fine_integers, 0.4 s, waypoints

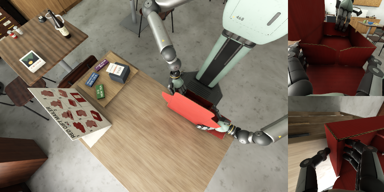R 494 -105 45, 22 39 -90, -13 92 37, 33, tips 0 -24 144, 23 31 146, 0 27 146, -23 25 145. L 500 116 35, 5 -98 -18, -100 -5 0, 126, tips 0 90 135, 23 -88 138, 0 -84 140, -23 -82 141. Base. Camera 865 -19 894, -24 -28 -93, -64 77 -6
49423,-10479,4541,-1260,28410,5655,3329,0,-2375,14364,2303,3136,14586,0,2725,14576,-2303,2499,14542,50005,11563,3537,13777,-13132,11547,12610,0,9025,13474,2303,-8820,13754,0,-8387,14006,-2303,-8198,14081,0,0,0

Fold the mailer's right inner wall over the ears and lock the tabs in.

49354,-10251,3159,-875,28801,2051,1422,0,-1860,14266,2303,2719,14585,0,2035,14497,-2303,2146,14537,49975,11444,3436,13776,-13124,11549,12610,0,8886,13625,2303,-9030,13550,0,-8296,14113,-2303,-8201,14192,-8,-12,-4
